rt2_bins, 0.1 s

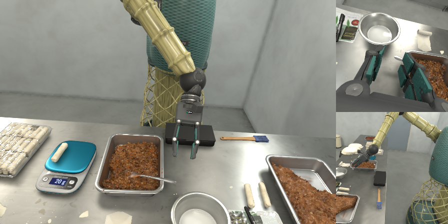R 899 -19 133, 70 -8 -71, -12 -99 -1, 41. Camera 1411 -107 598, -84 4 -54, 0 100 8

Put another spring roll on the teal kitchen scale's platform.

0 131 147 128 128 128 128 161
